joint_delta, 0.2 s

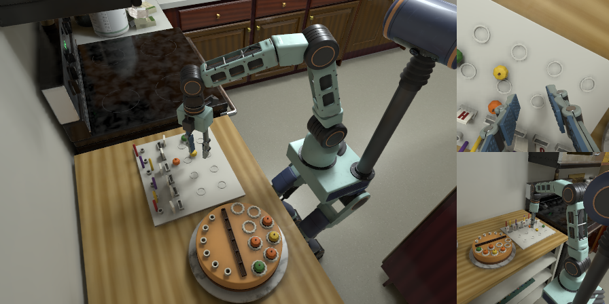R joints 2 15 -12 94 4 72 -55, 486 -99 986, 0 1 -100, -64 77 1, 43. Torso joints 228. Base. Camera 673 581 1759, -27 -61 -75, -92 39 1

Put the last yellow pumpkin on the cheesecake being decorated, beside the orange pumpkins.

R545531486482508487440500 B500500500
